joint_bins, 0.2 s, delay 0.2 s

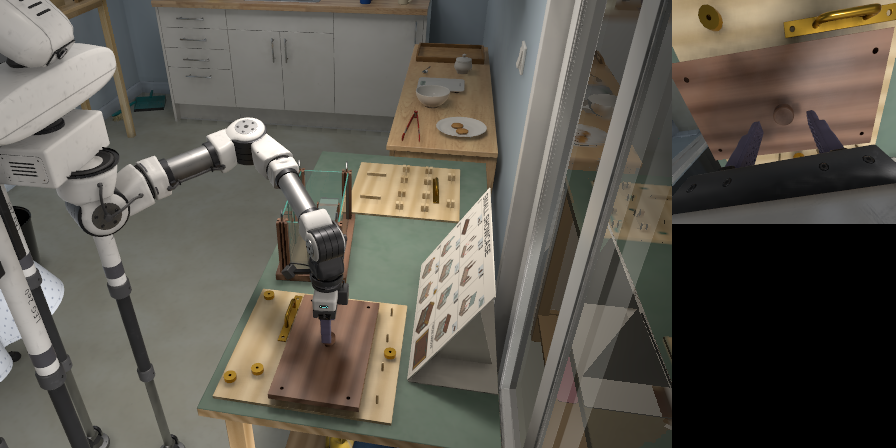R joints -49 100 102 105 84 76 -58, 733 -14 94, 0 1 -100, -7 100 1, 62. Torso joints 649. Base. Camera 927 -917 965, -16 82 -55, 98 18 -1

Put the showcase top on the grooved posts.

129 123 134 127 135 124 127 143 129 128 128 128
